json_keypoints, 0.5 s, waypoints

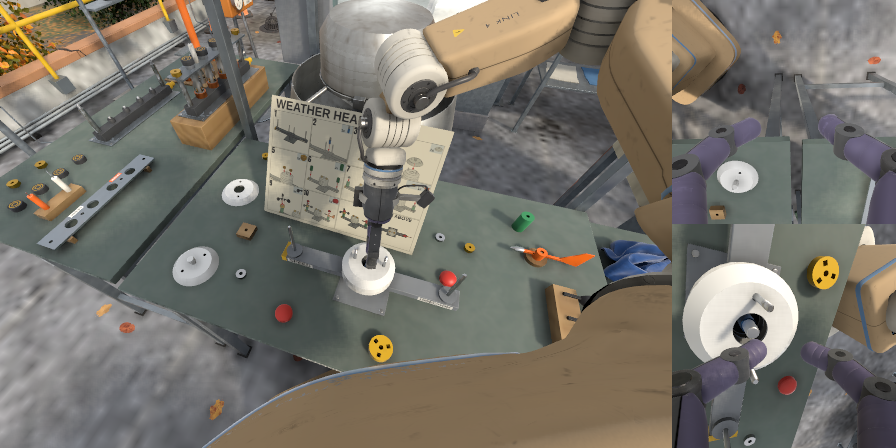R 294 -179 160, -33 18 -92, -81 44 38, 24, tips 0 -21 145, 0 20 146. L 368 463 252, 0 0 -100, 63 77 0, 42, tips 0 34 146, 0 -25 146. Base. Camera 85 -26 602, 55 -22 -81, -37 -93 0
{"right": {"points": [333.8, -201.0, 271.0, 311.7, -188.9, 151.6, 275.7, -169.3, 168.5], "thumb": [0.0, -20.9, 145.1], "index": [0.0, 20.0, 145.6]}, "left": {"points": [367.6, 462.5, 372.1, 387.4, 486.7, 252.2, 348.2, 438.8, 252.1], "thumb": [0.0, 33.7, 145.8], "index": [0.0, -24.8, 146.1]}, "base": [0.0, 0.0, 0.000]}

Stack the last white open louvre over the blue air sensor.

{"right": {"points": [331.2, -275.9, 326.1, 325.3, -273.1, 203.9, 284.3, -251.2, 215.8], "thumb": [0.0, -22.2, 145.3], "index": [0.0, 22.6, 146.4]}, "left": {"points": [367.4, 462.5, 372.2, 386.6, 485.9, 252.3, 348.6, 439.4, 252.2], "thumb": [0.0, 28.1, 145.9], "index": [0.0, -28.0, 146.9]}}
